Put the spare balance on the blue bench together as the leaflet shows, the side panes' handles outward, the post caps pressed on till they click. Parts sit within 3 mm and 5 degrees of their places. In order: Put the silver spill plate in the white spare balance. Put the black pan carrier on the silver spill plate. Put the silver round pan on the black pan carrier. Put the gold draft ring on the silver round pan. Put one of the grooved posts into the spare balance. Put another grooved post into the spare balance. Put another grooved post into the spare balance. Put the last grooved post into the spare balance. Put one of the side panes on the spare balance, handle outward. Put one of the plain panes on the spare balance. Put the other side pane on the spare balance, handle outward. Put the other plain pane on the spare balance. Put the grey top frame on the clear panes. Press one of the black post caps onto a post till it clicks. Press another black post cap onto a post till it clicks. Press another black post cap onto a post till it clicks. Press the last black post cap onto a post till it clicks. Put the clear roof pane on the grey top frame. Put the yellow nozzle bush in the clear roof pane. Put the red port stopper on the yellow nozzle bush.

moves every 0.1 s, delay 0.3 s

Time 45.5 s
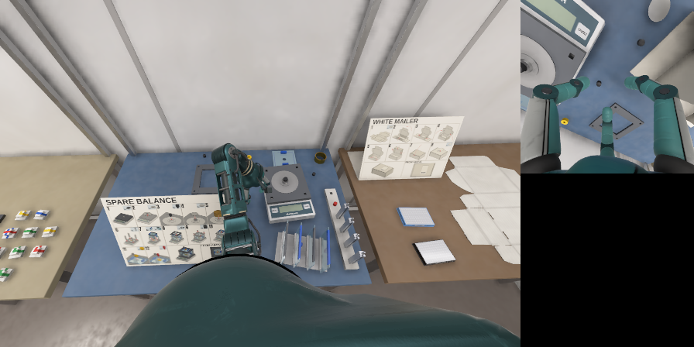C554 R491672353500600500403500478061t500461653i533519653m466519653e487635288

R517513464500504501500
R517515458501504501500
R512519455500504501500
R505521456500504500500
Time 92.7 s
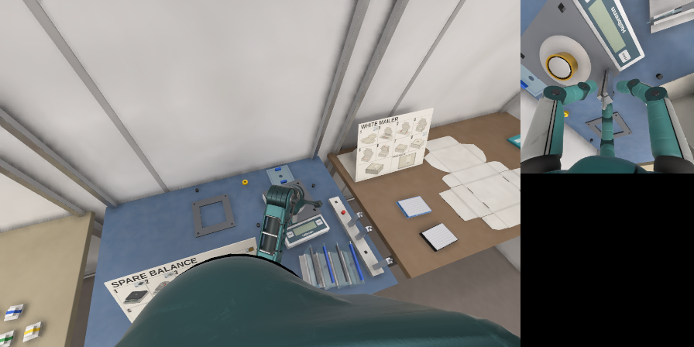C554 R525677334499600505433503426036t500473652i522513652m477513652e500647259

R500485500
hold
hold
hold
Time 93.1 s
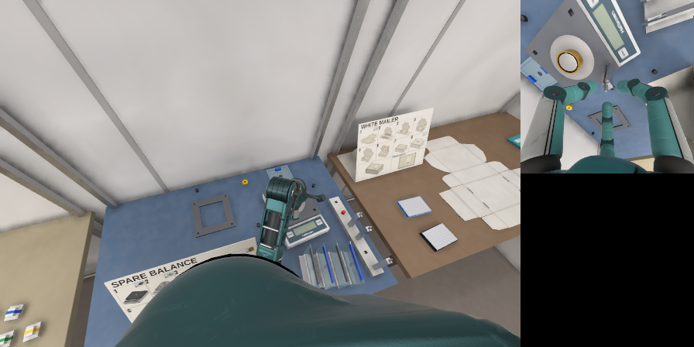C554 R525667334499600506433504426036t500473652i522513652m477513652e501646263

hold
R514492503500505500500t500499500i502501500m499501500
R529485505500510501500
R541487505499514501500
R548493503499516500500
R551498502499516500500
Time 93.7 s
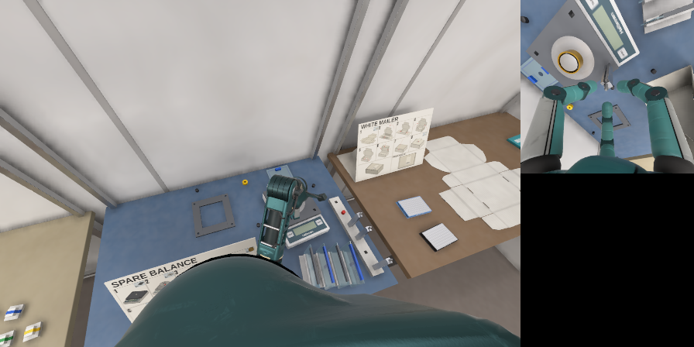C554 R527665334499600506431504428036t500473652i523513652m477513652e502646265

R551501501499516500500
R551503500498516500500
R551504500499516500500
R551505500499515499500
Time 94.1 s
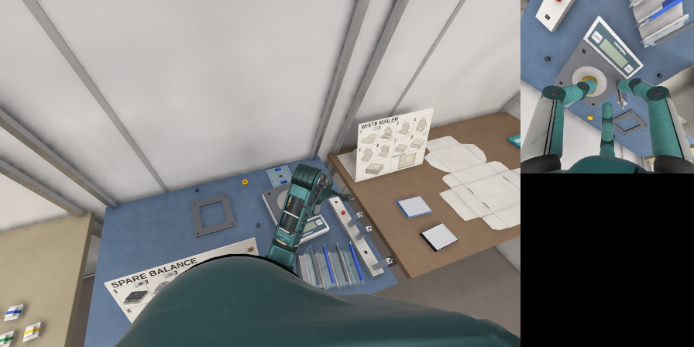C554 R546662336499600505417502444039t500472652i524514652m476514652e510642273

R551506500499515499500
R550507500499515499500
R550508500499515499500
R549511500499515499500
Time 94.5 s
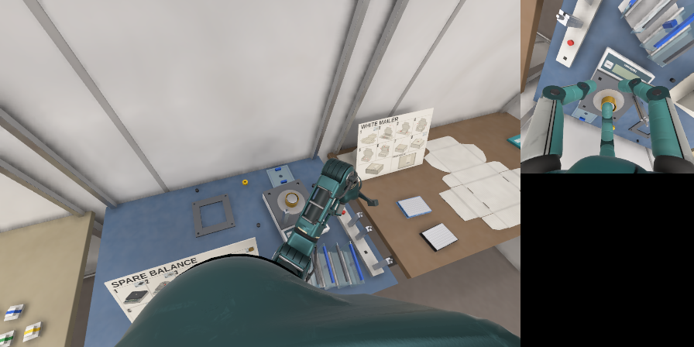C554 R568663336499600503406500465039t500472652i524514652m476514652e520637279

R545515500499514499500
R531520500499509499500
R516521500500505499500
R505514500
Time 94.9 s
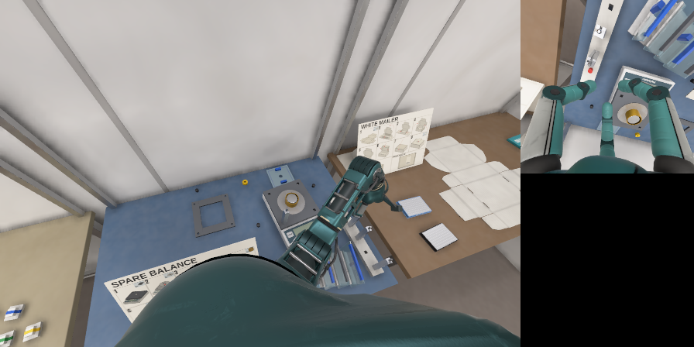C554 R590667336499600501401499487039t500472652i524514652m476514652e532629285

R500505500
hold
hold
hold
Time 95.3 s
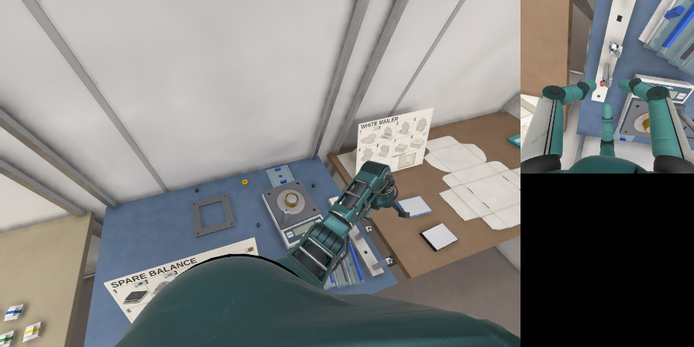C554 R599675335499600500400499497039t500472652i524514652m476514652e536625287

R500510500
R499519500
R499522500
R499520501
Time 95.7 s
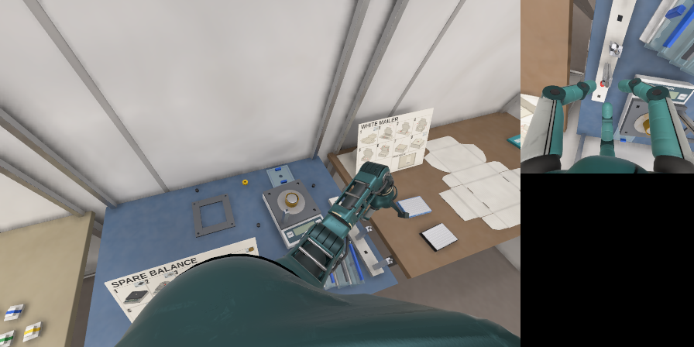C554 R599675336500600500400500496039t500472652i524514652m476514652e537625287

R499519500
R500517500
R500510500
R500503500
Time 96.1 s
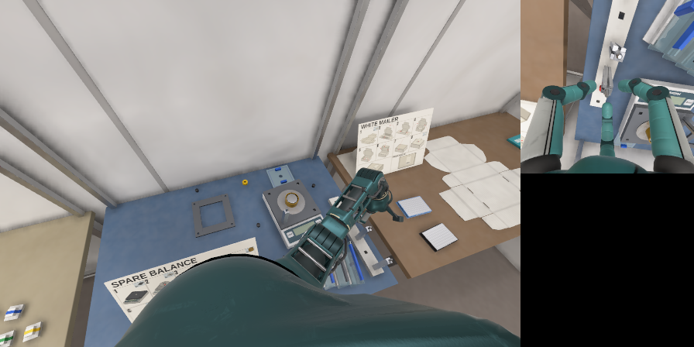C554 R598683336500600500400500496039t500472652i524514652m476514652e536625287

hold
hold
Rt500502500i498499500m502499500
Rt500508500i493496500m506496500
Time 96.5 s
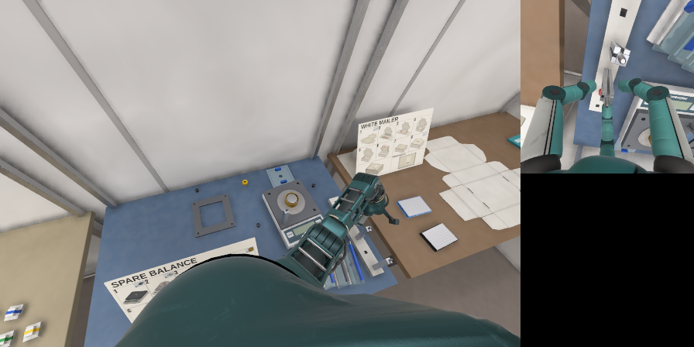C554 R598688336500600500400500496039t500472652i524514652m476514652e536625287

Rt500507500i495497500m505497500
Rt500504499i494497498m505497498
Rt500501500i498499500m501500500
Rt500504501i496498501m503498501
Rt500503501m502499501
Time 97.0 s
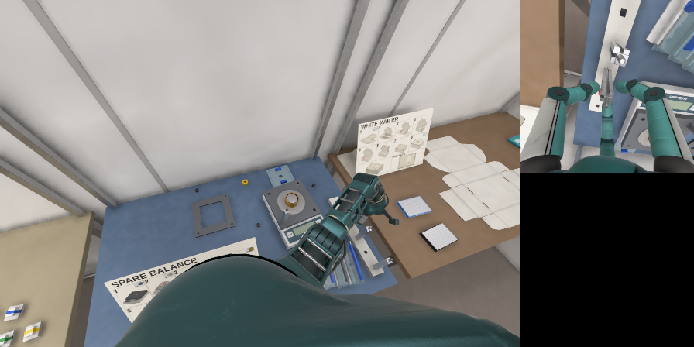C554 R598688336500600500400500496028t500478652i520511653m481511652e536625286

Rt500504500i497498500m503498500
Rt500503498i495497497m503498498
Rt500506497i491495495m507496496
hold
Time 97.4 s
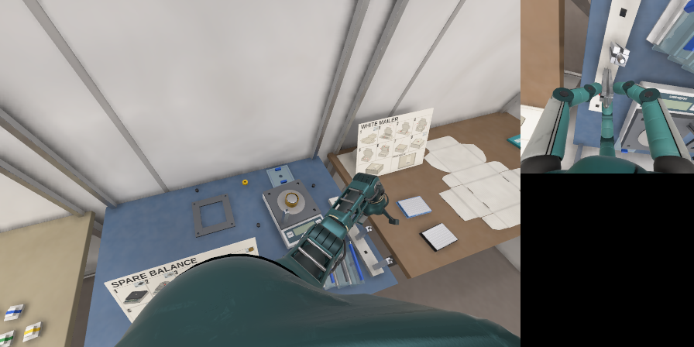C554 R598688336500600500400500496021t500482653i517510653m483510652e536625287

Rt500507497i491495495m507496497
Rt500508496i489494494m508495496
Rt500509496i488493494m509495496
hold
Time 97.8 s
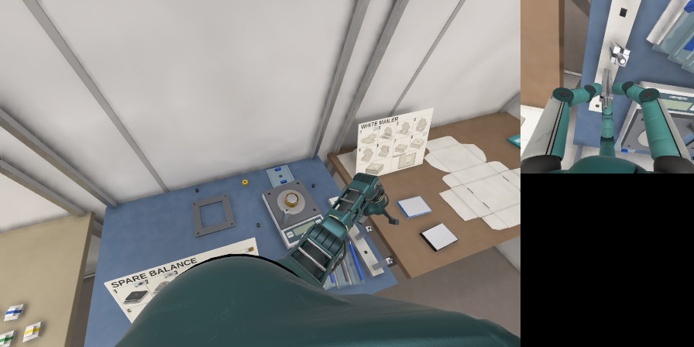C554 R598688336500600500400500496018t500483652i515509652m486508651e536625286

R500498500
R500492500
R500484500
R500475500
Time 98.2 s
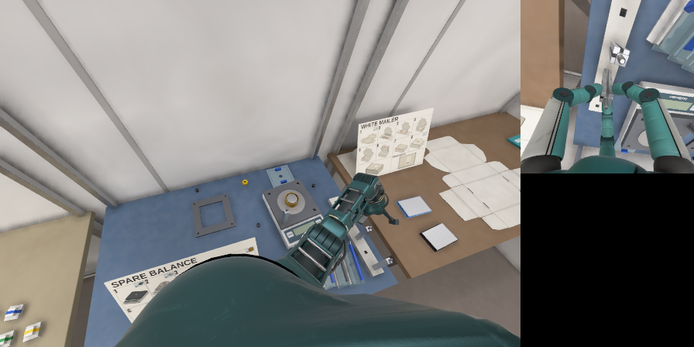C554 R598688336500600500400500496017t500483652i515509652m486508651e536625286

R500470500t500509496i488492493m509494495
R500470500t500510496i485491492m511494494
R500475500t500511494i484490490m513493492
R500485500t500511494i483489489m514492492
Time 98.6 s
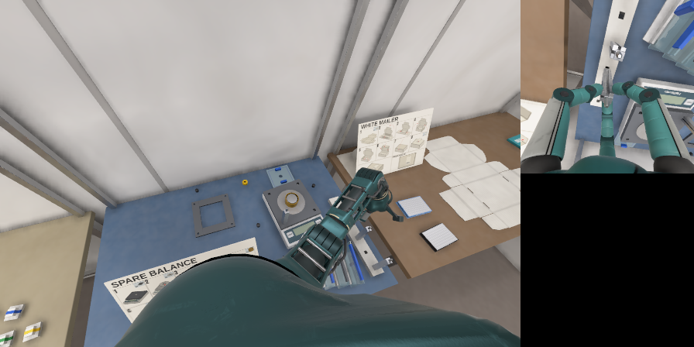C554 R598680336500600500400500496017t500484652i515509652m486508651e536626286

hold
Rt500509496
hold
hold
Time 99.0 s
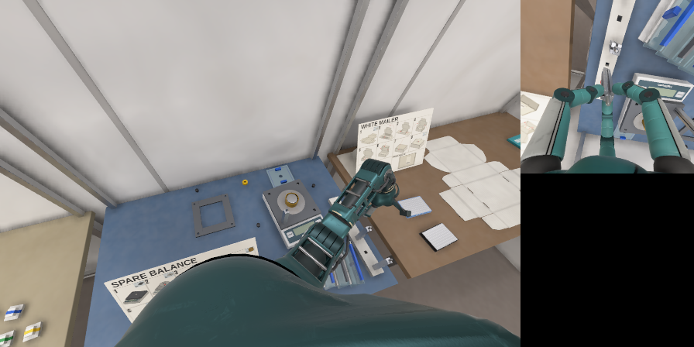C554 R598672336500600500400500496015t500486650i515509652m486508651e536625287

R485495505
R469491511
R457489515500499501500
R453487517499498501500
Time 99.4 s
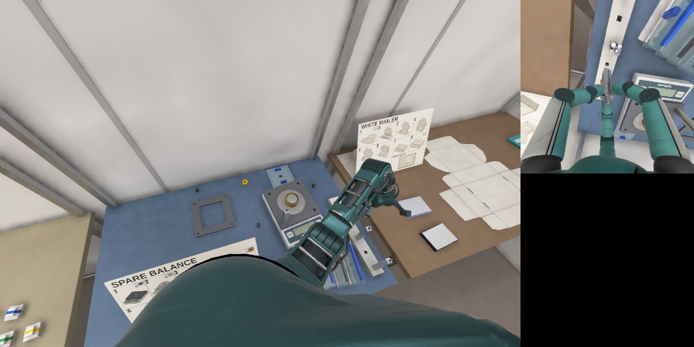C554 R598672336500600500400500496016t500486651i515509652m486508651e536625287

R451487518i482490489m515493491
R452487519500498501500m515493491
R453488518500498501500m515493491
R453487519500497501500m516493492
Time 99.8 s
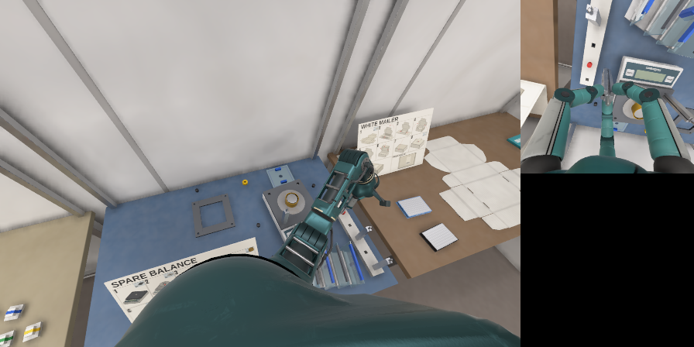C554 R580667342500600500400500495016t500486651i515509652m486508651e529628289

R453487519500497501500t500508496m516493492
R453488520500497501500m516493492
R452490520500497501500i482491489m516493491
R452492520500496501500i482491489m516493491
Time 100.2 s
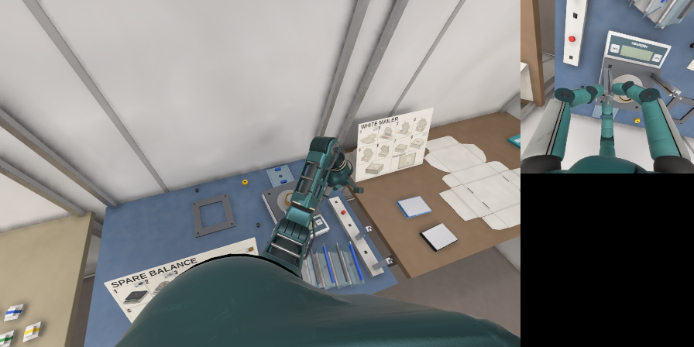C554 R559661350499600500400499491016t500486651i515509652m486508651e519629292

R452496520499496501500i482491489m516493491
R452499520499497501500i482491489m516493491
R452504520500497501500i481491489m516494491
R453509519499496501500i481491489m516494491
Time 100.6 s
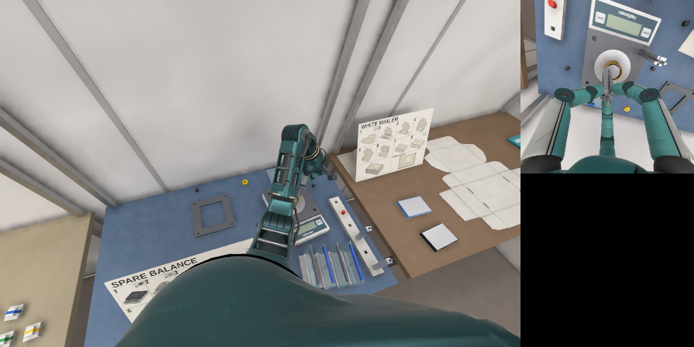C554 R539658359499600500401499486016t500486651i515509652m486508651e510628297

R455515518499497501500i481491489m516494491
R459520517499498501500i481491489m516494491
R472524511500498501500i481491489m516494491
R486523506i481491489m517494491
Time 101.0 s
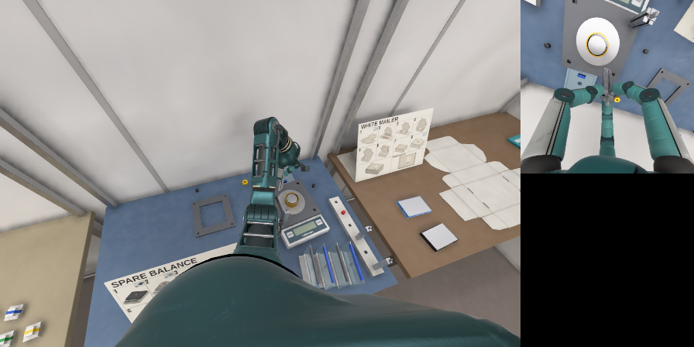C554 R519660367498600498402498481015t500486651i515509652m486508651e501625302

R495516501i481491489m517494491
Ri481492489m517494491
Ri481492489m517495491
Ri481492489m517495491
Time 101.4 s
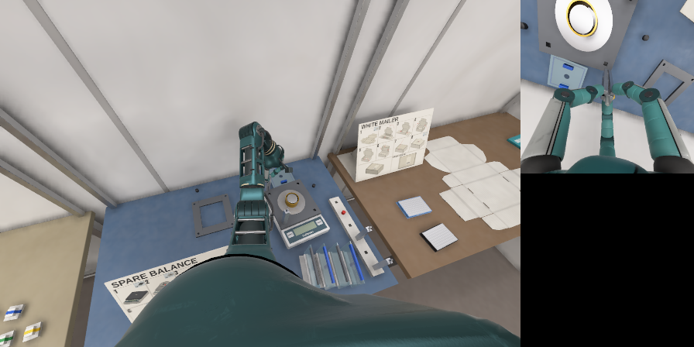C554 R508670371497600498402497479015t500486651i515509652m486508651e495623304

Ri481492489m517495491
Ri481492489m517495491
Ri481492489m517495491
Ri481492489m517495491
R501500499i480492489m517495491
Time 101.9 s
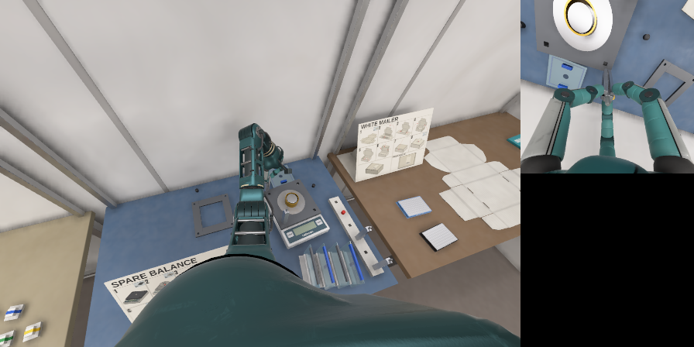C554 R508671371497600498402497479015t500486651i515509652m486508651e495624304

R504502495500499499500i480492489m517495491
R507503492500498498500i480492489m517495491
R506503493500499498500i481492489m517495491
R503503497i480492489m517495491
R501503500i480492489m517495491
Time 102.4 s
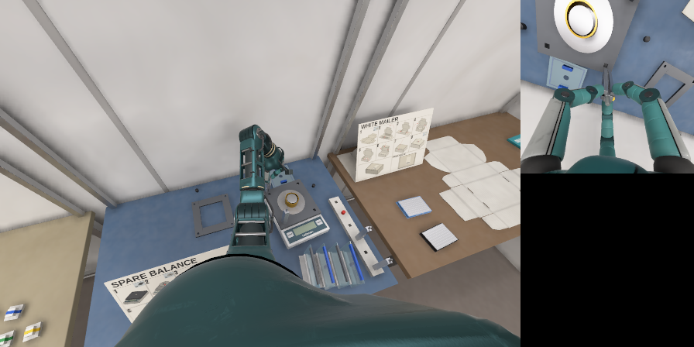C554 R509671370497600498402497479015t500486651i515509652m486508651e495624303

R500503501t500507497i480492489m518495491
Ri480492489m518495491
R499500500i480493489m518496491
Ri481493489m518496491
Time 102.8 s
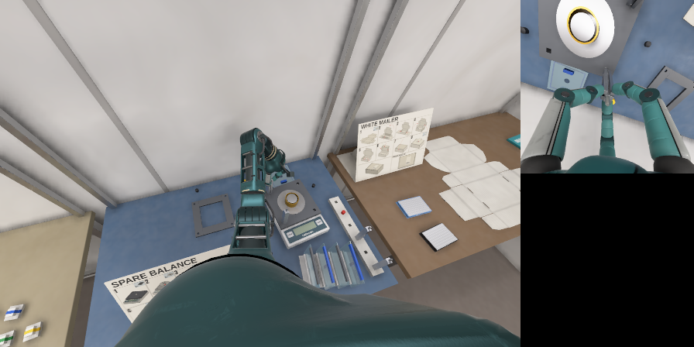C554 R511673369499600498402499478015t500486651i515509652m486508651e495626301

R500500499i480493489m518496491
Ri480492489m518496491
Ri480492489m518496491
R500503500i480493489m518496491
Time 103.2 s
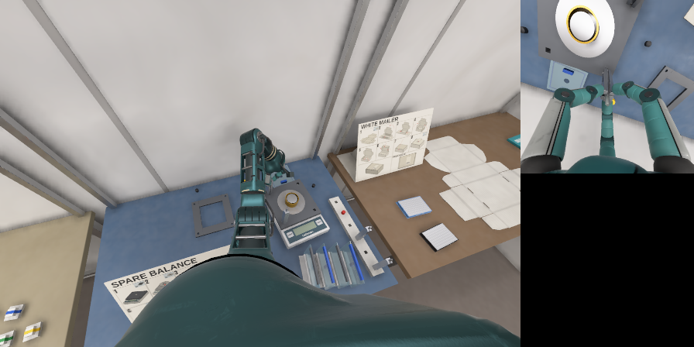C554 R510673369499600498402499478016t500485651i515509652m486508651e495626301

R500510500i480493489m518496491
R500511500i480493489m518496491
R500506500i480493489m518496491
Ri480493489m518496491
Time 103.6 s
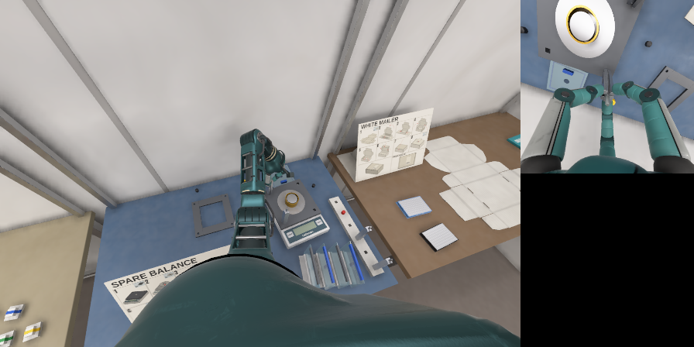C554 R510673369499600498402499478016t500485651i515509652m486508651e495626301

Ri480493489m518496491
Ri480493489m518496491
Rt500503498i490496495m509498496
Rt500499500i499500500m501500500
Ri501500500m499500500
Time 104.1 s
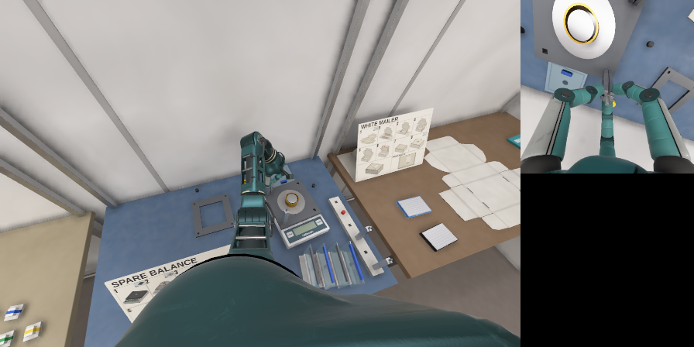C554 R510676369499600498402499478016t500485651i515509652m486508651e495626301

Rt500499500i501501500m499501500
Rt500498500i501501500m498501500
Rt500497500i502501500m498501500
Rt500492501i506503500m493504501
Rt500492501i505503500
Rt500494501m496502501
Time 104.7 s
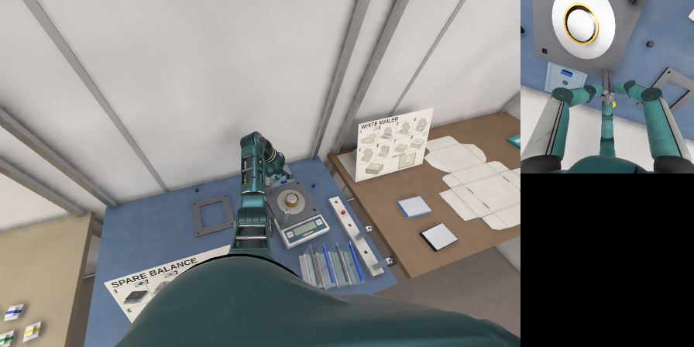C554 R510676369499600498402499478021t500483651i518510652m484510651e495626301

hold
R500493500m499500500
R500482500t500499500
R500474500
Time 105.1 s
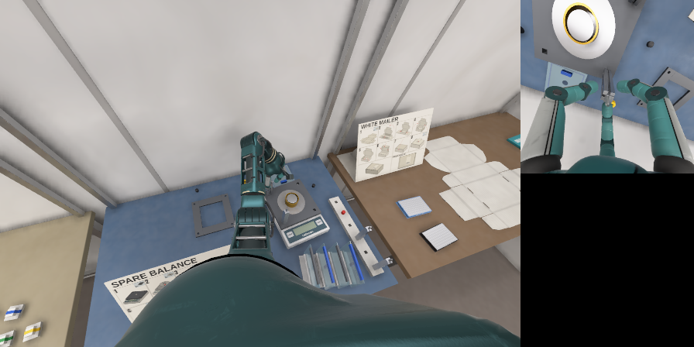C554 R510676369499600498402499478035t500475652i523513652m478513652e495627301

R500473500
R500480500
R500491500
hold
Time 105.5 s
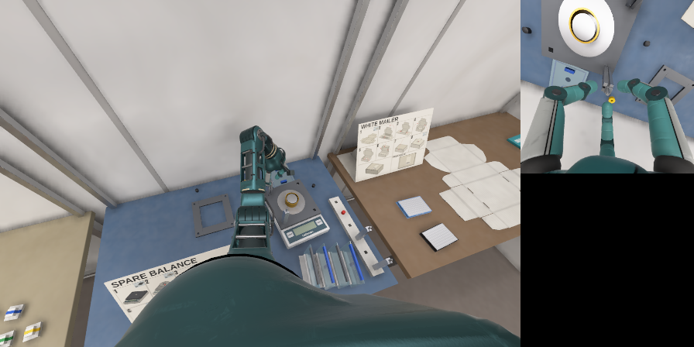C554 R510669369499600498402499478036t500474652i523513652m477513652e495626301

hold
hold
hold
R514495491500505500500t500499500i501501500m499501500
R529491481501510500500
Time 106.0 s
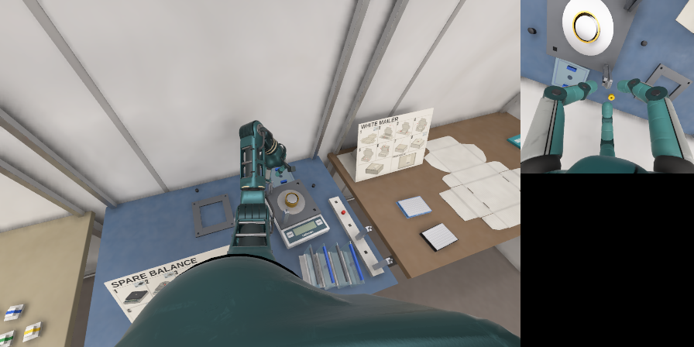C554 R511665369499600498402499478036t500474652i523513652m477513652e495625302

R540493474500513500500
R544496470500514500500
R545499468500515499500
R544501468499515499500
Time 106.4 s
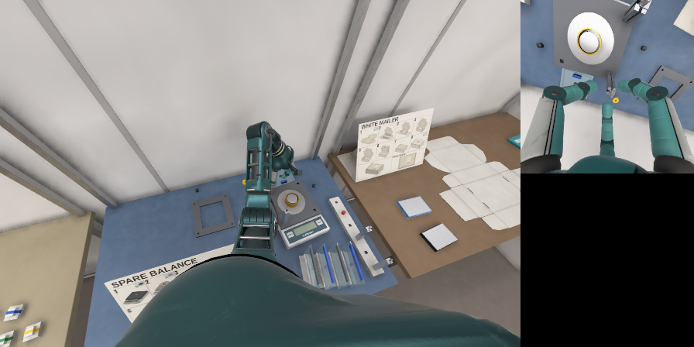C554 R517663365499600499401499485038t500473652i524514652m477514652e498626300

R543503469499514499500
R543503468499514499500
R544503468500514499500
R544503468500514500500
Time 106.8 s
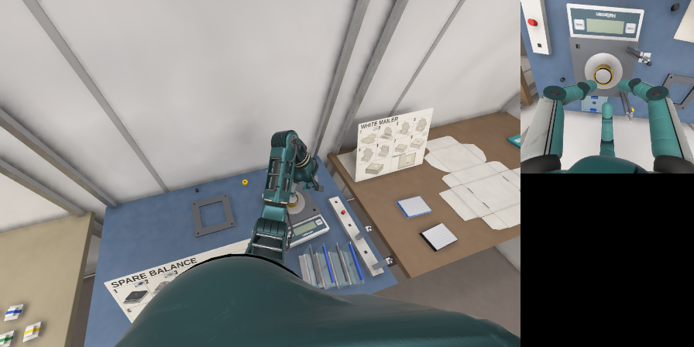C554 R535662352499600499400499506038t500473652i524514652m476514652e506631295

R543503467500515500500
R543503467500515499500
R542502466500515499500
R542501466499516500500
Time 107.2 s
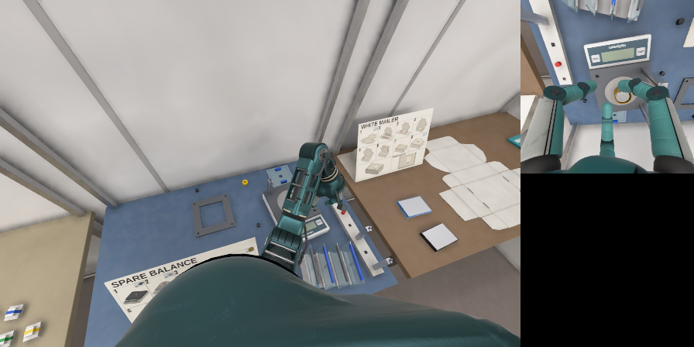C554 R554664339499600499404499527038t500473652i524514652m476514652e515633288

R542501466499516500500
R543501467500516499500
R542502466500516499500
R542501466500516499500
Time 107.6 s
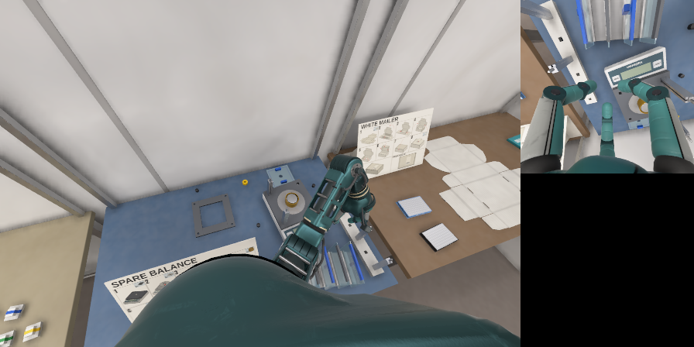C554 R575665322499600499414499551038t500473652i524514652m476514652e523634283

R542502466500515499500
R542504466500515499500
R541508467500515500500
R539512469500514499500
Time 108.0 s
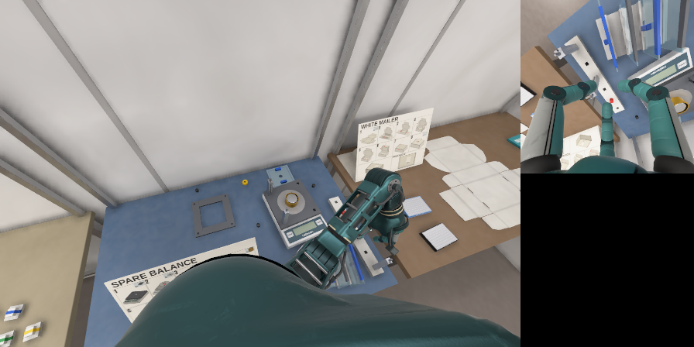C554 R590665310499600500426500568038t500473652i524514652m476514652e533631279

R527518478500510499500
R514522488500505499500
R504515496
hold
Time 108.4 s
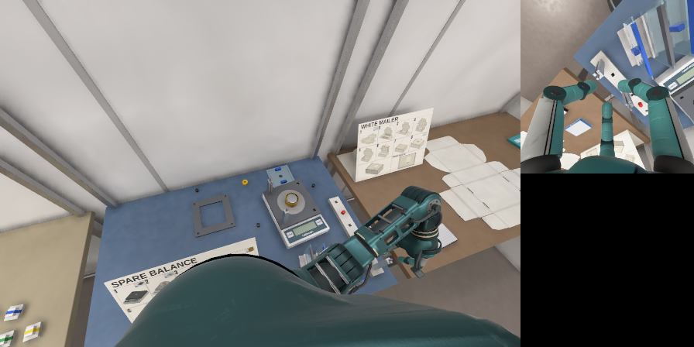C554 R610670294500600500444499583038t500473652i524514652m476514652e544626275

hold
hold
hold
R501510500
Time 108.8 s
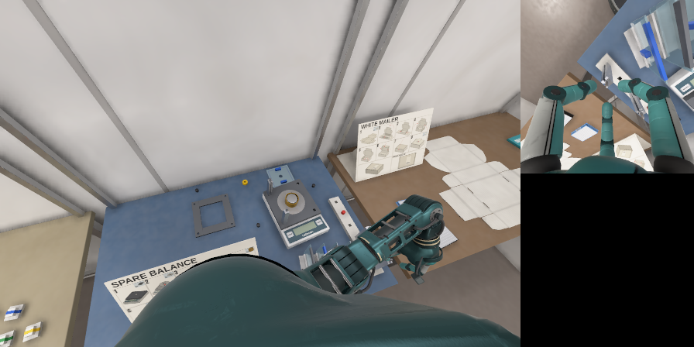C554 R612675293500600500446500584038t500473652i524514652m476514652e546626273

R500519501
R499522501
R500520501
R500519500
